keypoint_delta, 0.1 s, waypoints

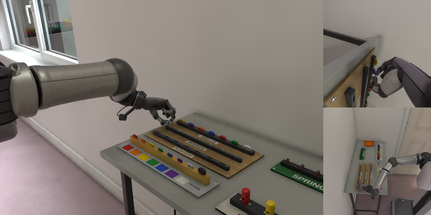R 10 449 970, 58 61 -53, 72 -8 69, 0, tips 15 31 91, 15 48 92, 5 36 62, -8 34 55. Base. Camera 1265, -2 38 93, 100 5 0

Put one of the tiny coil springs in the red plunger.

R501513500499501500499501500t500499500i500500500m500500500r500500499 B500500500
